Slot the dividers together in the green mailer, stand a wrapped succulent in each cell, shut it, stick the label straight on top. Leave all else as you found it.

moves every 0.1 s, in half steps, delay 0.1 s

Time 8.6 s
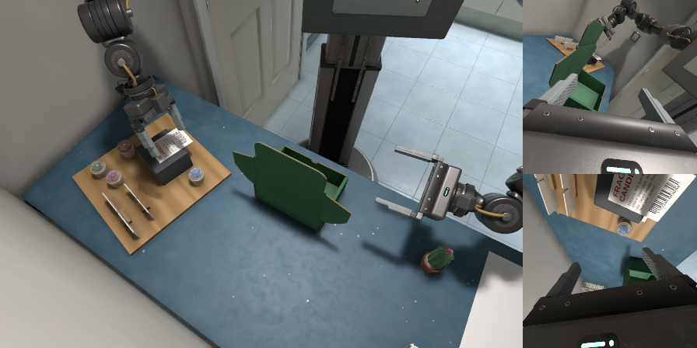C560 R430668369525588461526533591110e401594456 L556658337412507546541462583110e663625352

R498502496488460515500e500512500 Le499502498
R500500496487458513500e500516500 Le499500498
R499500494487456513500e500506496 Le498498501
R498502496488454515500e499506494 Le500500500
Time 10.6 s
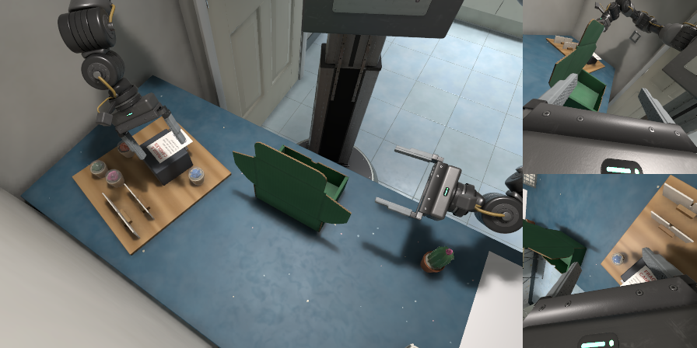C560 R426667363539584461408533480110e401596451 L556658337412507546540462583110e663625352

R491494496483464515500e499496498
R491494496483466515500e499494498
R492492497485470514500e501488497 Le502500499
R493494499487472513500e500490500
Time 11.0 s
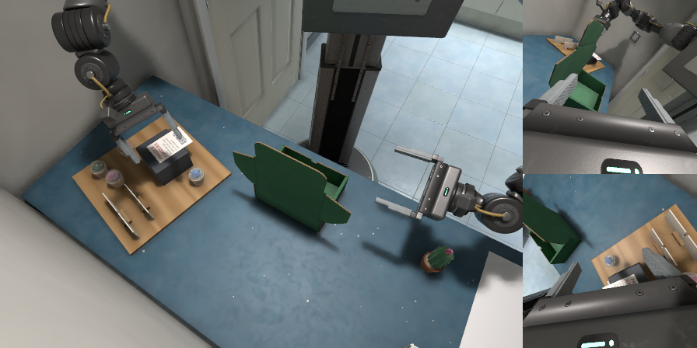C560 R424665362540583461414520454110e401595450 L555658337412507546541462583110e663624352

R492490497486472512500
R493492499488474511500
R493496499491480509500
R493496499491484509500e499490498 Le500502500
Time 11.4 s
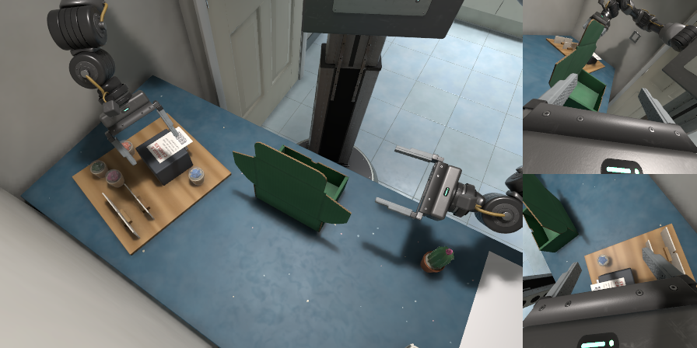C560 R423664362540583461423508437110e401594450 L556658337412507546541462583110e663624352

R495496498493486508500
R497496499494488505500
R498500501497492504500
R498498501498496501500
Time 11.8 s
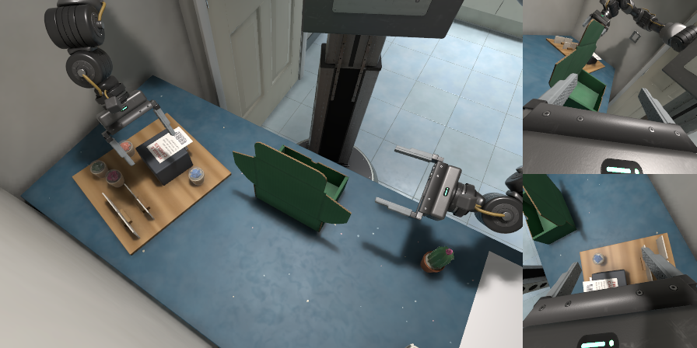C560 R422664362540583461429501430110e401592450 L556658337412507546540462583110e663625352

R500498500498498501500
hold
hold
R487516493500500500460
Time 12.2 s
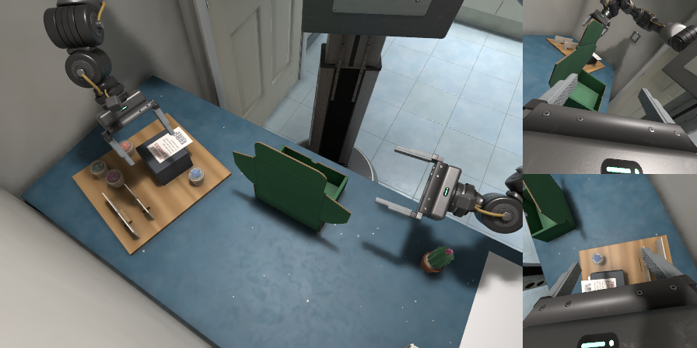C560 R422663362540583461430500429110e401592450 L555658337412507546540462583110e663625352

R474534484500500500460
R459554472500500500460
R450568463500500500460
R444576461500500500460
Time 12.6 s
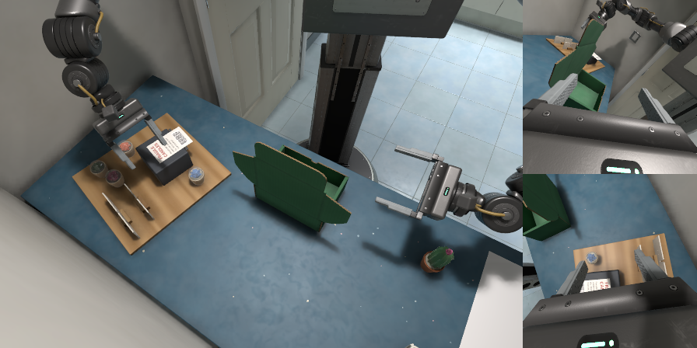C560 R416671357540583461430500428071e402592441 L556658337412507546540462583110e663625352

R444576461500500500460
R445572463499500503472
R449566465499500503500
R462550474
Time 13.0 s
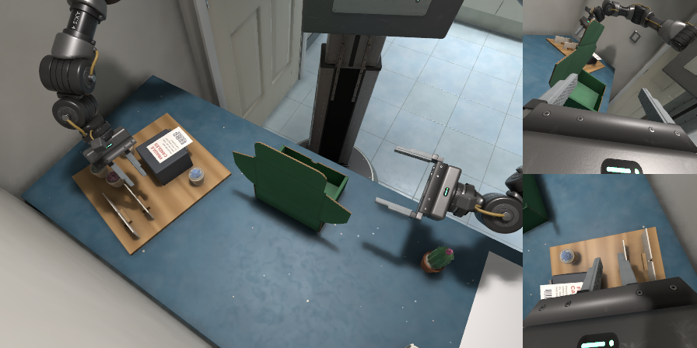C560 R404687349540583461431500428022e405597425 L555658337412507546540462583110e663625352

R476532483
R489514492
R496504497
hold
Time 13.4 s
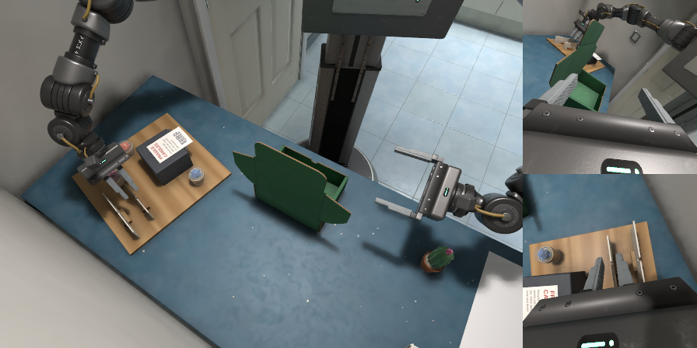C560 R400693346540583461430500428022e407601420 L555658337412507546540462583110e663625352

hold
hold
R506514495500502500500
R512528492500504500500
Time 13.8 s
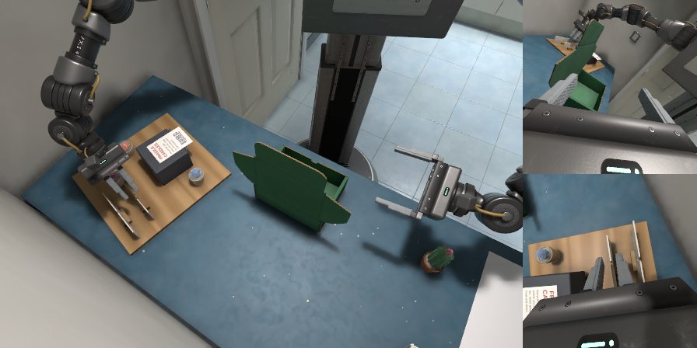C560 R400693346540583461430500428022e407601420 L555658337412507546540462583110e663625352

R514536488500504500500
R514538488500504500500
R512532489500504500500
R508524494
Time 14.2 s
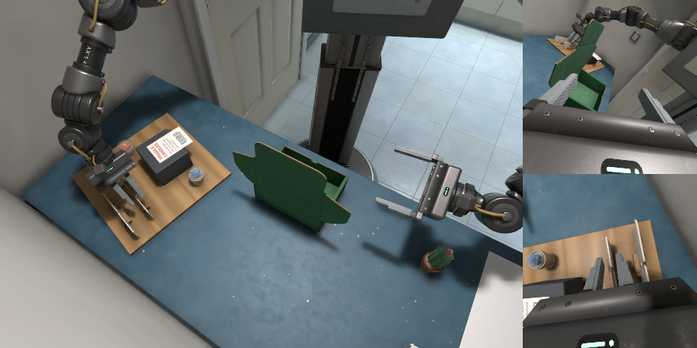C560 R403701344539583460428500430022e408606417 L555658337412507546540462583110e663625352

R505518497
R504516498500500500497
R503510496
R501506497
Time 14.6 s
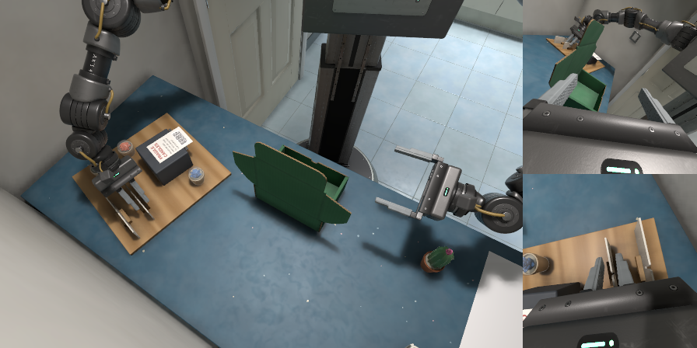C560 R404705343539583460428500431019e409609416 L555658337412507546540462583110e663625352

R500502500498500501497
hold
R501498502500500500497
hold
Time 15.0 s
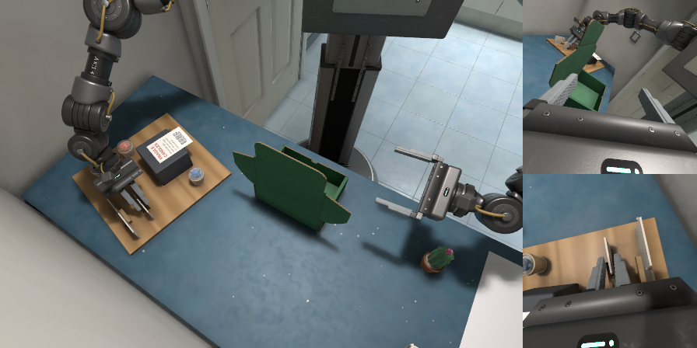C560 R404705343539583459428500431013e409609416 L555658337412507546541462583110e663625352

R500500500500500500497
hold
R500500500500500500497
hold
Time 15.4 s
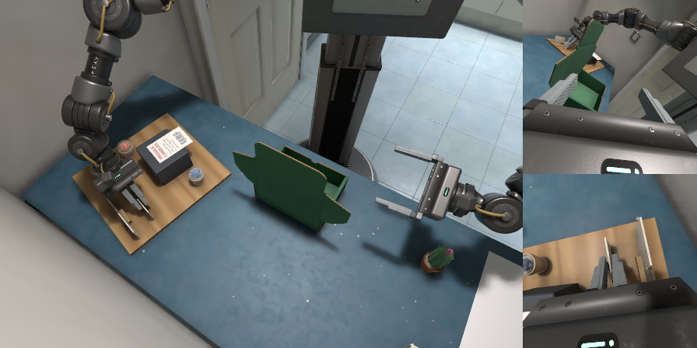C560 R404705343539583460428500431004e409609416 L555658337412507546540462583110e663625352

R500498500500500500497
hold
R500496500
R501478502
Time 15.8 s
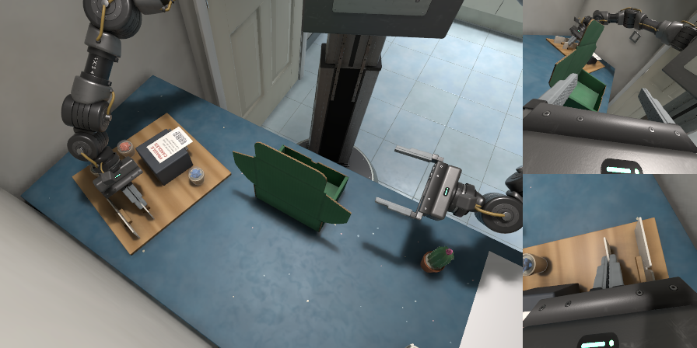C560 R404705343539583460428500431002e409609416 L555658337412507546541462583110e663625352

R504456503501502497500
R517434512504502491507
R534424523509502482500 L502498504500498500460
R550414533511502472500 L497500513505494502460
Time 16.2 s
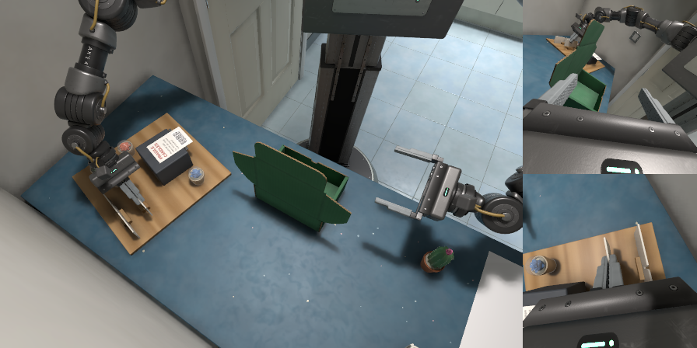C560 R406695344541582461427504432002e406601421 L555658337412507546540462583110e663625352

R565410539514502466500 L490500525511488504460
R574412543515502463500 L484502539516480505460
R581416544515502463500 L482498549518474509460
R588424545517502462500 L482500554521470510460
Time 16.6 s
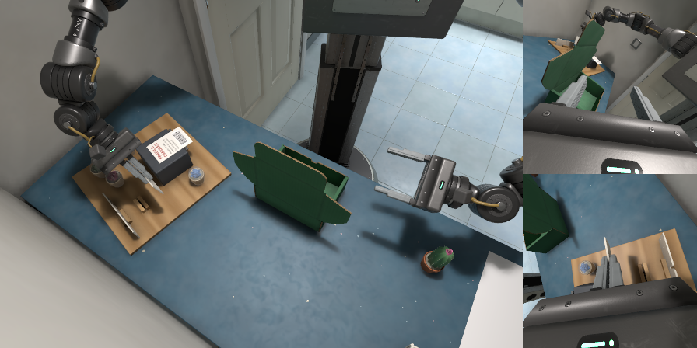C560 R419677352558574467429527435002e403595431 L553658343407501537533456584064e669634360

R594430544516502461500 L481498555522468509473
R598440542516502461500 L481500555522470509500
R600450543516502461500 L481500555522470509500
R605456543517502462500 L481502555522470509500
